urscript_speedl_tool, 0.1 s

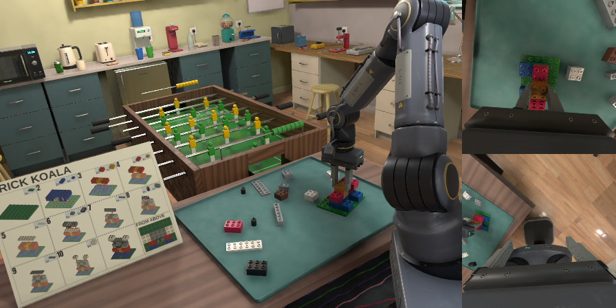R 644 262 866, 0 100 0, 96 0 -28, 110. L 277 575 974, 0 100 0, -73 0 68, 30. Base. Camera 642, -4 41 91, 100 10 0

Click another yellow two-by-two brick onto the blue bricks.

speedl(in_tool([0.000, 0.000, 0.000, 0.00, 0.00, 0.00]), a=5) # right
rq_move(0) # right
speedl(in_tool([-0.001, 0.002, -0.038, 0.00, 0.00, 0.00]), a=5) # left
rq_move(106) # left
set_base([0.000, 0.000, 0.00])
